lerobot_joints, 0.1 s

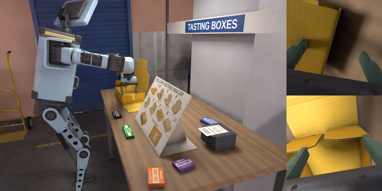R joints 95 33 -97 101 78 -79 -21, 455 -133 889, 1 0 -100, -100 -2 -1, 103. L joints 75 53 -74 99 100 -62 37, 458 192 891, -3 -57 -82, -5 82 -57, 99. Torso joints 478. Base. Camera 147 -1505 1326, 28 91 -31, 95 -30 -4
{"right_j1.pos": 95.5, "right_j2.pos": 32.6, "right_j3.pos": -96.8, "right_j4.pos": 101.2, "right_j5.pos": 77.7, "right_j6.pos": -79.4, "right_j7.pos": -21.1, "right_grip.pos": 93, "left_j1.pos": 74.9, "left_j2.pos": 53.3, "left_j3.pos": -74.3, "left_j4.pos": 98.6, "left_j5.pos": 99.7, "left_j6.pos": -61.7, "left_j7.pos": 37.0, "left_grip.pos": 90, "t1.pos": 478.3, "forward.pos": 0.0, "left.pos": 0.0, "turn_left.pos": 0.0}

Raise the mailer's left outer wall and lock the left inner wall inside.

{"right_j1.pos": 94.3, "right_j2.pos": 32.3, "right_j3.pos": -97.3, "right_j4.pos": 99.6, "right_j5.pos": 77.3, "right_j6.pos": -78.3, "right_j7.pos": -21.9, "right_grip.pos": 94, "left_j1.pos": 74.8, "left_j2.pos": 49.4, "left_j3.pos": -75.8, "left_j4.pos": 97.2, "left_j5.pos": 100.5, "left_j6.pos": -59.8, "left_j7.pos": 38.4, "left_grip.pos": 79, "t1.pos": 478.7, "forward.pos": 0.0, "left.pos": 0.0, "turn_left.pos": 0.0}
